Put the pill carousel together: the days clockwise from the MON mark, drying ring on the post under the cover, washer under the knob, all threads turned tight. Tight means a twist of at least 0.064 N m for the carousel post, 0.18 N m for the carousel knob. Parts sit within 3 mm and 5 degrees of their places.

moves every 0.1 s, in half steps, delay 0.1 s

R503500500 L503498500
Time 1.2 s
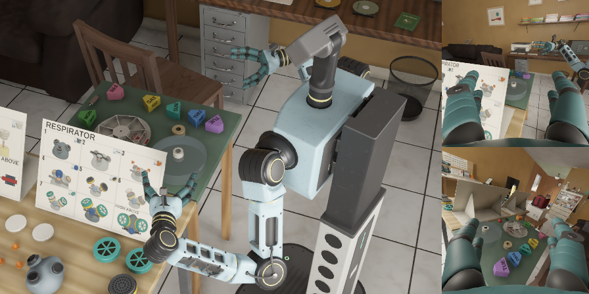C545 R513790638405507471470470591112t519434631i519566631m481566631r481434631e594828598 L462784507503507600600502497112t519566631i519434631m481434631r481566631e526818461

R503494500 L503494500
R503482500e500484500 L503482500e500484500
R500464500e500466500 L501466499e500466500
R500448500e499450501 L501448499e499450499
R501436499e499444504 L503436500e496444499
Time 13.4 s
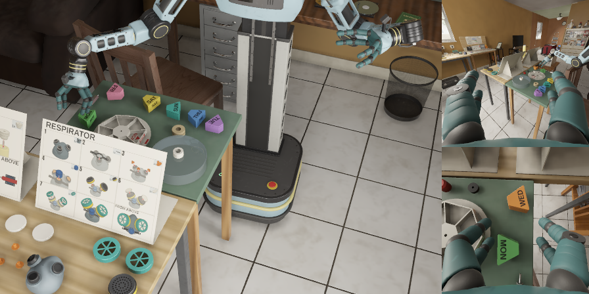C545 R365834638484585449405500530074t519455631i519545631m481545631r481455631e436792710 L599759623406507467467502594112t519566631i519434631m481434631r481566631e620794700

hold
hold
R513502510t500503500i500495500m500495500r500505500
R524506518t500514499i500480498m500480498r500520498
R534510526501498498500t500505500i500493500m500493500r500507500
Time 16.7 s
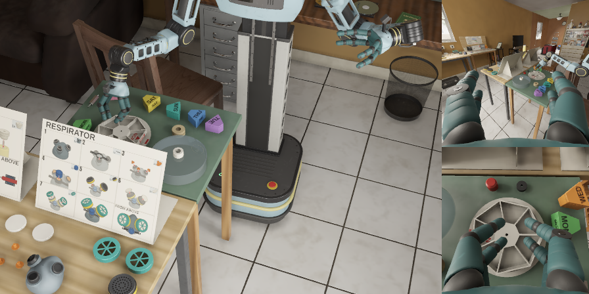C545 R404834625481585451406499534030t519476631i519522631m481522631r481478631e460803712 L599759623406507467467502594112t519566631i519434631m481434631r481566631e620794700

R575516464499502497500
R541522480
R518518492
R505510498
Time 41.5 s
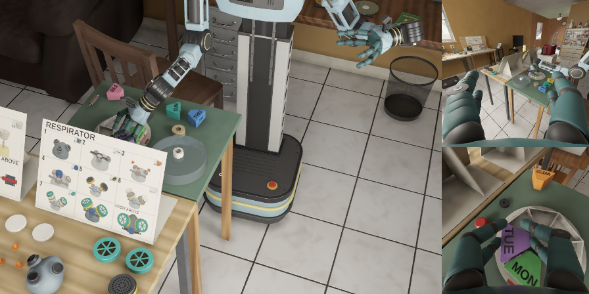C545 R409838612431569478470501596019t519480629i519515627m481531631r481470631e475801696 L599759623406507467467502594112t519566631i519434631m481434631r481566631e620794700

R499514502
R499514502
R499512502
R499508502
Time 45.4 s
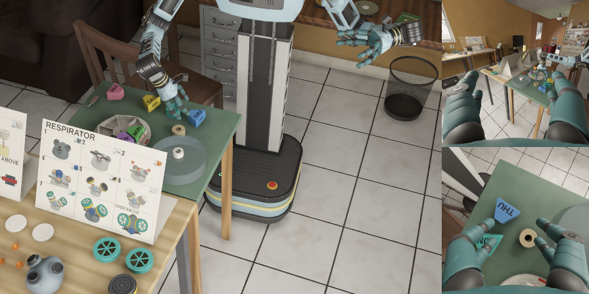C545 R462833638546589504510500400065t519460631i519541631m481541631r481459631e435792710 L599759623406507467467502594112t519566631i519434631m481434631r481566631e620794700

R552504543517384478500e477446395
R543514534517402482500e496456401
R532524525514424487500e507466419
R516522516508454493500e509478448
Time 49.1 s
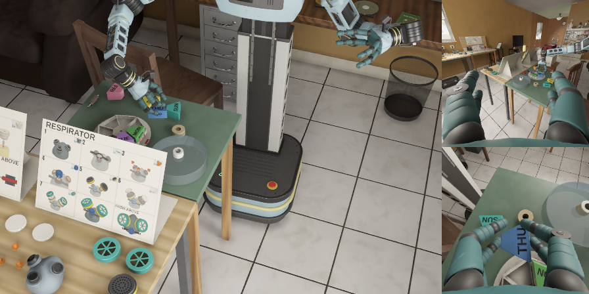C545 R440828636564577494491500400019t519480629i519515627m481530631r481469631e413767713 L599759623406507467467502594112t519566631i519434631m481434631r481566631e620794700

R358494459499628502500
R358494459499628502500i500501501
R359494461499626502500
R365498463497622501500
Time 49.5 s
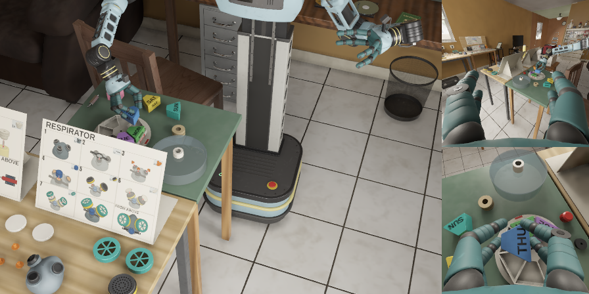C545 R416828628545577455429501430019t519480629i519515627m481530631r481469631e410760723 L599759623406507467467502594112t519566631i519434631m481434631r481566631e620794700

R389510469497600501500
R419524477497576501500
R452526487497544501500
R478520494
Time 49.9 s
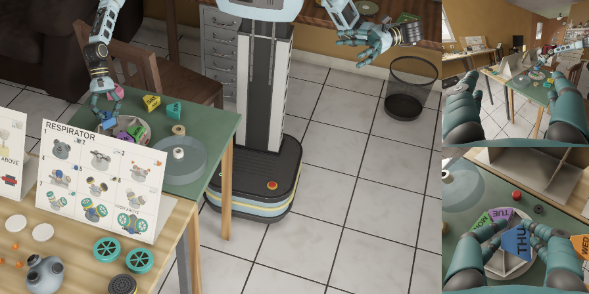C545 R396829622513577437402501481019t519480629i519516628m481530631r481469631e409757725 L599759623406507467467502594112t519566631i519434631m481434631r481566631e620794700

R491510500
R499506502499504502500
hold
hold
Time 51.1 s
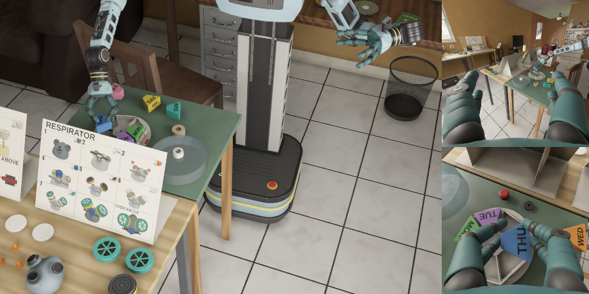C545 R393832622506576436400500492019t519480629i519516628m481530631r481469631e409758724 L599759623406507467467502594112t519566631i519434631m481434631r481566631e620794700

hold
R501518503500502500500
R500536504
R500548504500504500500
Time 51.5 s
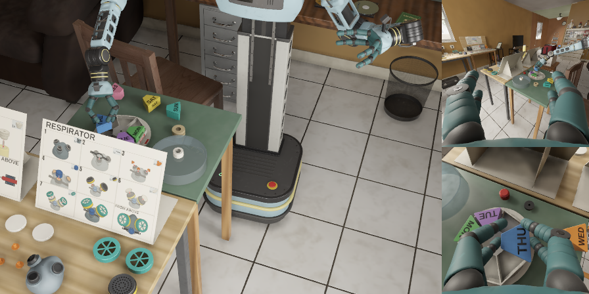C545 R393833622506576436400500492019t519480629i519516628m481530631r481469631e410759724 L599759623406507467467502594112t519566631i519434631m481434631r481566631e620794700

R500548504
R501540503
R501530503
R501518503
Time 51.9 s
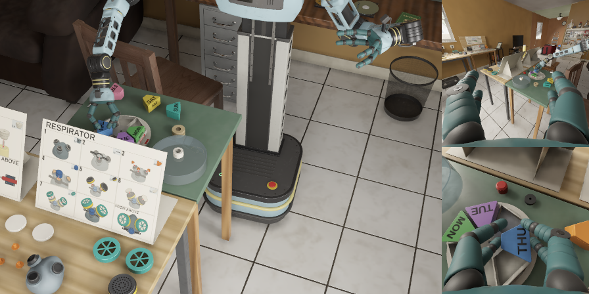C545 R393841622505576436400501493019t519480629i519516628m481531631r481470631e411764723 L599759623406507467467502594112t519566631i519434631m481434631r481566631e620794700

hold
hold
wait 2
Rt500495501i500505501m500490498r500510498
Rt500486502i500516503m500501500r500499500
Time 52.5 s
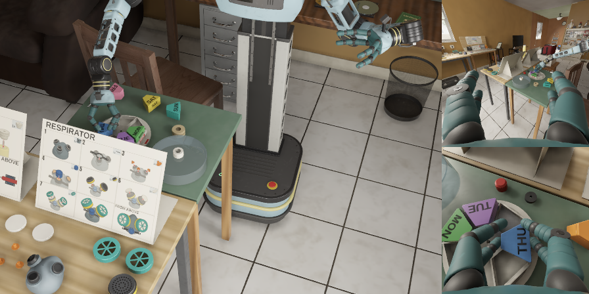C545 R393843622505576436400500493019t519480629i519516628m481531631r481470631e412765722 L599759623406507467467502594112t519566631i519434631m481434631r481566631e620794700

Rt500481502i500523503m500509500r500491500
Rt500485501i500519502m500510500r500490500
Rm500509500r500491500
Rm500504500r500496500
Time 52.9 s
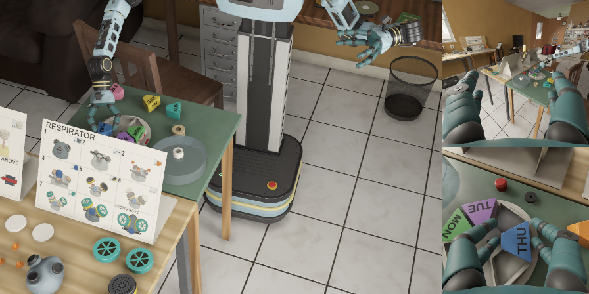C545 R393843622505577436400500493057t519463631i519535631m481537631r481463631e412765722 L599759623406507467467502594112t519566631i519434631m481434631r481566631e620794700

Rm500501500
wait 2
R502480501
R502462501
R502446501
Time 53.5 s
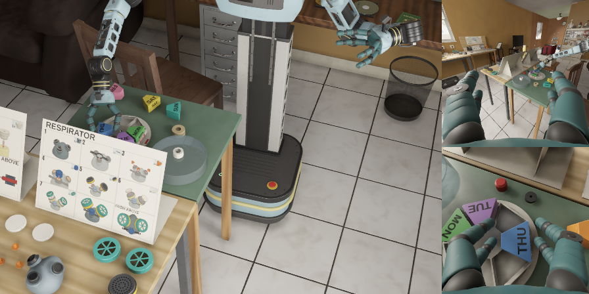C545 R393842622505577436400500493064t519460631i519540631m481541631r481459631e412765722 L599759623406507467467502594112t519566631i519434631m481434631r481566631e620794700

R502440501
R503454502
hold
hold
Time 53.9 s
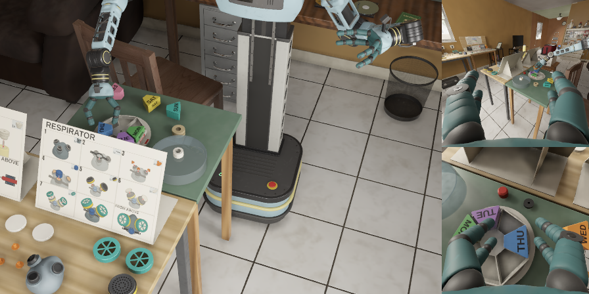C545 R393834622504576436400500494064t519460631i519540631m481541631r481459631e410759724 L599759623406507467467502594112t519566631i519434631m481434631r481566631e620794700

hold
hold
R499496502 L501502503
Re497498501 L501508503e500508500
Re495500502 L502516501e500516500
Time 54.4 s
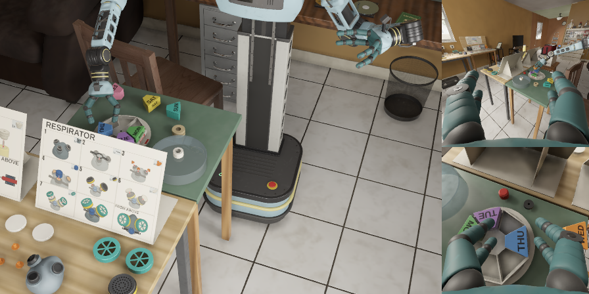C545 R393833622505577436400500493064t519460631i519540631m481541631r481459631e409758725 L599760623406507467467502594112t519566631i519434631m481434631r481566631e620794700

Re494506503 L502526501e501528498
Re492510507 L502534501e501536498
Re493514508 L501542503e500544500
Re492516509 L501546503e502548501
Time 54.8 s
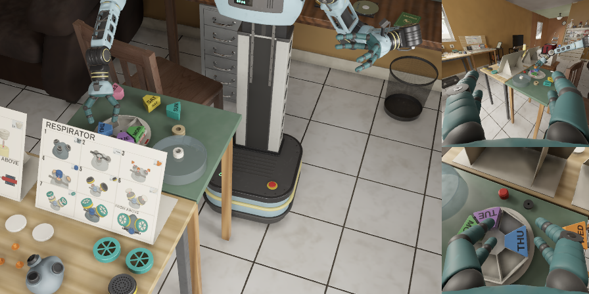C545 R393833622504577436400500494064t519460631i519540631m481541631r481459631e409759725 L599764623406507467467502594112t519566631i519434631m481434631r481566631e620797700

Re492518509 L502550504e502550501
Re493518508 L503550502e501552498
R502498501e493518508 L503548502e501550498
Re496518507 L502544501e501546498
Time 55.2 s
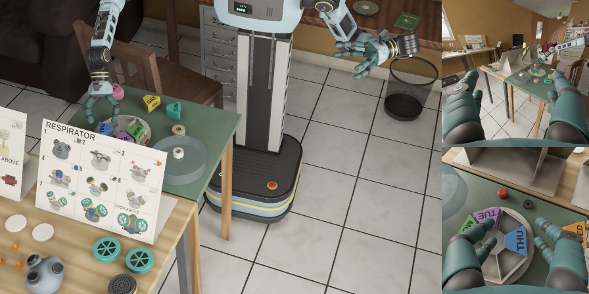C545 R393832622504577436400500494064t519460631i519540631m481541631r481459631e407761727 L599771624406507467467502594112t519566631i519434631m481434631r481566631e620805700

Re497516505 L502538501e500540500
R502500501e498514503 L501530503e500530500
L501520503e500520500
L501512503
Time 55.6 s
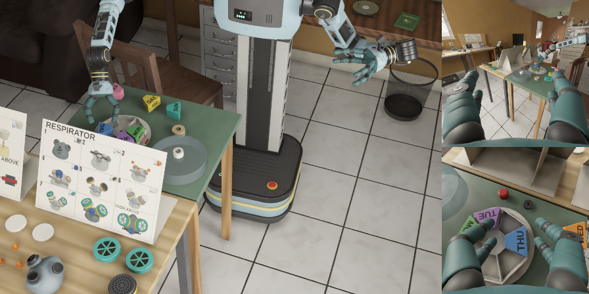C545 R393832622504576436400500494064t519460631i519540631m481541631r481459631e407764728 L599778623406507467467502594112t519566631i519434631m481434631r481566631e620812700

hold
L502502501
hold
hold
R475492495500502500500t500495500i500505500m500504500r500495500
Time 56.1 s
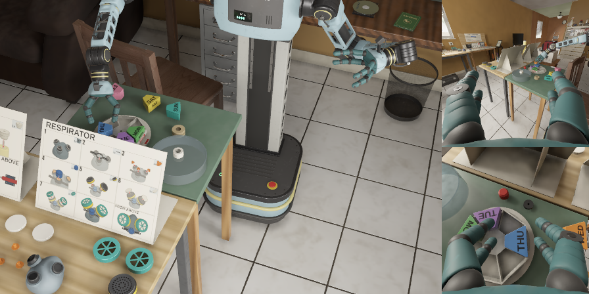C545 R393833622505576436400500493064t519460631i519540631m481541631r481459631e407765728 L599779623406507467467502594112t519566631i519434631m481434631r481566631e620814700

R446486490500508500500
R404488483499514502500
R375498478499518502500m500502500
R357506472499520502500
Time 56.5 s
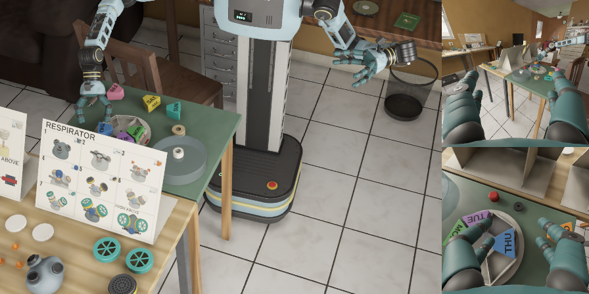C545 R384831620502576436400500498073t519455631i519544631m481544631r481455631e407768726 L599779623406507467467502594112t519566631i519434631m481434631r481566631e620814700

R357512472502522501500
R382524477502520501500
R413532483501516503500
R450528490
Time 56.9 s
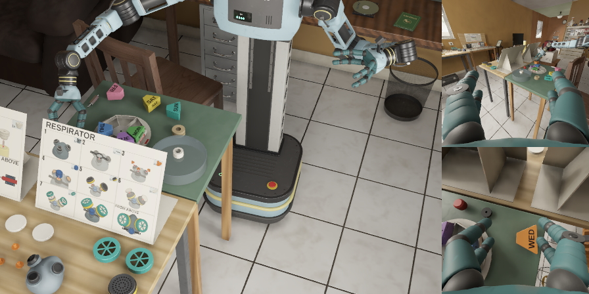C545 R361833616496577436400501508073t519455631i519544631m481545631r481455631e409779713 L599779623406507467467502594112t519566631i519434631m481434631r481566631e620814700

hold
hold
hold
R499498502
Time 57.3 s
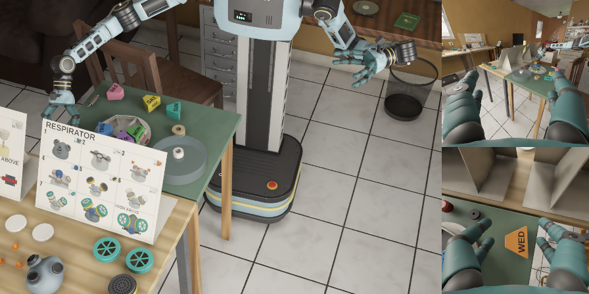C545 R357836615493576436401500511073t519455631i519544631m481545631r481455631e411781707 L599779623406507467467502594112t519566631i519434631m481434631r481566631e620814700

hold
hold
hold
R502516501t500512500i500489500m500488500r500512500
R502534501500502500500
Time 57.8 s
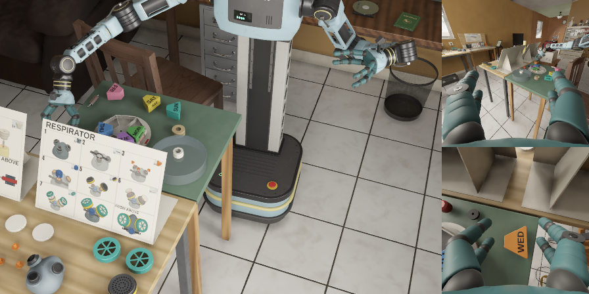C545 R357836615492577436401499511073t519456631i519544631m481544631r481455631e411781707 L599779623406507467467502594112t519566631i519434631m481434631r481566631e620814700

R502548501t500512500i500489500m500488500r500512500
R501548503t500512500i500488500m500488500r500512500
R501534503t500507500i500491500m500492500r500508500
R501518503t500503499i500494499m500494499r500506499
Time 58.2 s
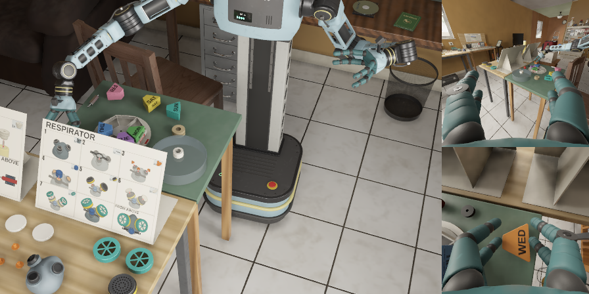C545 R357843615492577436401500512046t519470631i519532632m481531631r481468631e413784704 L599779623406507467467502594112t519566631i519434631m481434631r481566631e620814700

Rt500503499i500493498m500490498r500510498
R500504500t500504499i500493498m500488498r500512498
Rt500504499i500493498m500487497r500513497
R502496501t500503499i500494498m500486497r500514497
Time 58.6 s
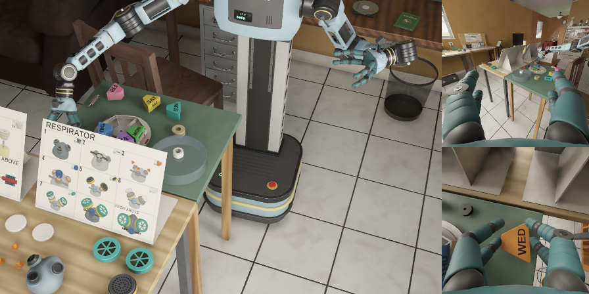C545 R357845615492577436401500512031t519476630i519523630m481531631r481469631e413785703 L599779623406507467467502594112t519566631i519434631m481434631r481566631e620814700

R506466501500496500500t500503499i500495498m500484496r500516496
R519434499500486500500t500503499i500495498m500483496r500517496
R557412497500458500500m500482496
R600412494500428500500e483470522
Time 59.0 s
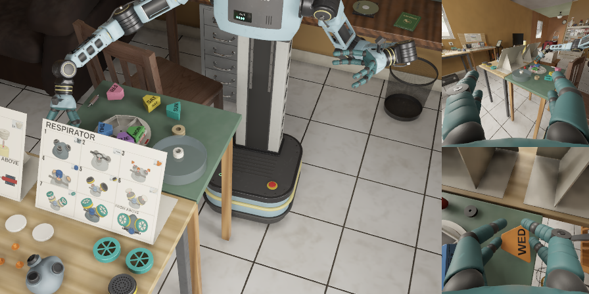C545 R358839615494577436400499508020t519480629i519516628m481530631r481469631e412783705 L599779623406507467467502594112t519566631i519434631m481434631r481566631e620814700

R635428493501404498500i500499500
R655446491501388498500
R663458491499382497500
R661470492499382497500
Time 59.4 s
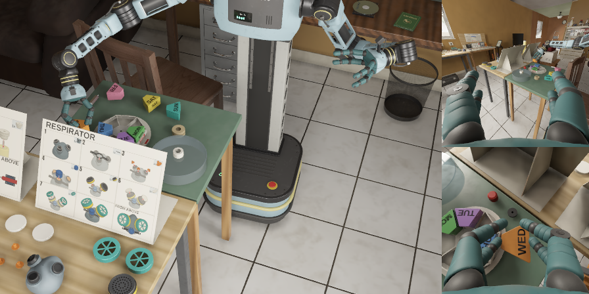C545 R379829613526577442409499459018t519481629i519515627m481530631r481469631e410780707 L599779623406507467467502594112t519566631i519434631m481434631r481566631e620814700

R629498495499404497500
R592528499501432498500
R552536502501460498500
R524526502
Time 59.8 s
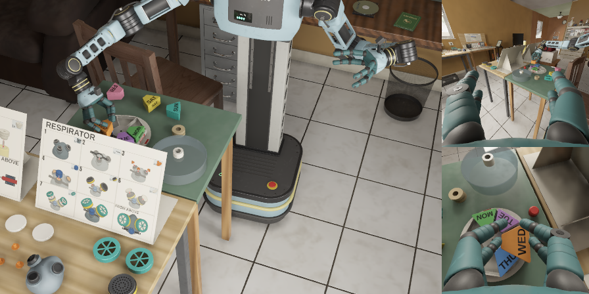C545 R399829613551577462440500420018t519481629i519515627m481530631r481469631e413781698 L599779623406507467467502594112t519566631i519434631m481434631r481566631e620814700

R508510502
R503504502
R503502502
R502502501
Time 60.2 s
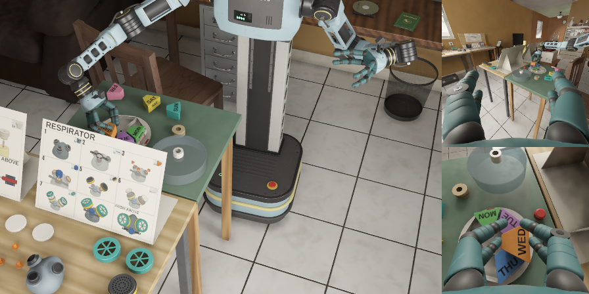C545 R401832613553577465445500417018t519481629i519515627m481530631r481469631e414782695 L599779623406507467467502594112t519566631i519434631m481434631r481566631e620814700

hold
hold
hold
R501516503
R500532504500502500500
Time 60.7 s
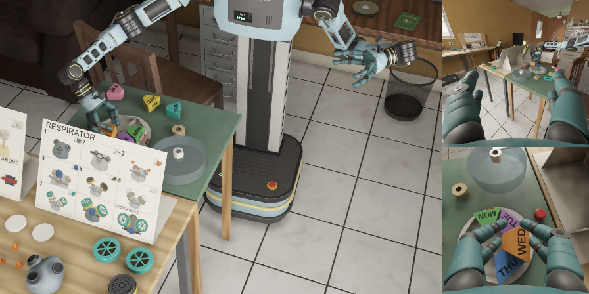C545 R401832612553577465445500417018t519481629i519515627m481530631r481469631e415782695 L599779623406507467467502594112t519566631i519434631m481434631r481566631e620814700

R501546503
R501546503
R502540501
R501530503
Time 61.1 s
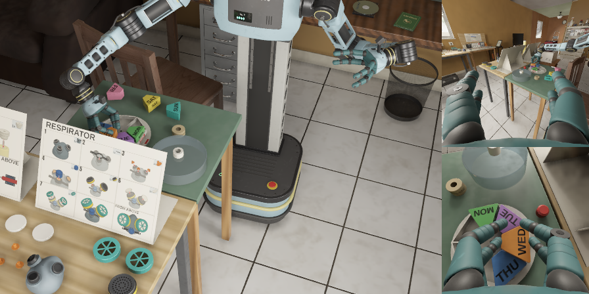C545 R401838613553577464444500417018t519481629i519515627m481530631r481469631e416784694 L599779623406507467467502594112t519566631i519434631m481434631r481566631e620814700

hold
hold
hold
hold
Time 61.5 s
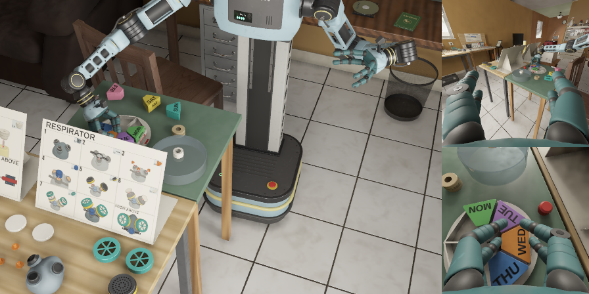C545 R401842613553577464444500417018t519481629i519515627m481530631r481469631e417785693 L599779623406507467467502594112t519566631i519434631m481434631r481566631e620814700

Rm500483496
Rt500495501i500506502m500489498r500511498
Rt500486503i500517504m500501500r500499500
Rt500481502i500524503m500509500r500491500
Rt500484501i500520502m500511500r500490500
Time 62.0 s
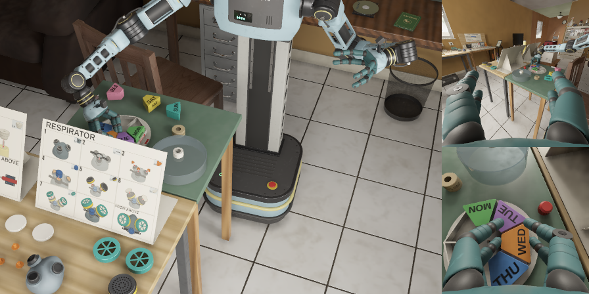C545 R401842613553577464444500417037t519471631i519524630m481532631r481468631e417785693 L599779623406507467467502594112t519566631i519434631m481434631r481566631e620814700

hold
Rt500497500m500504500r500496500
R502498501r500499500
hold
hold
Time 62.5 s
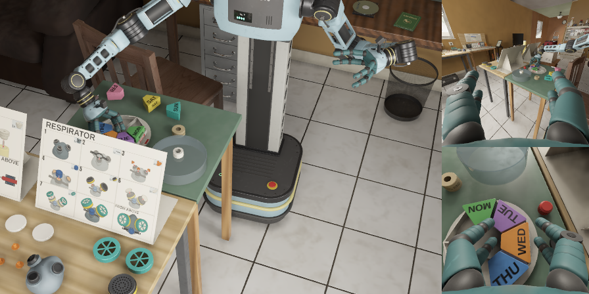C545 R401842613553577464444500417064t519460631i519540631m481541631r481459631e417785693 L599779623406507467467502594112t519566631i519434631m481434631r481566631e620814700

hold
R501496503 L501496503
R501486503e499482497 L501486503e500486500
R501470503e499466497 L501470503e500470500
R500452500e499450497 L502454501e500454500
R501438503e497444501 L502440501e504446498
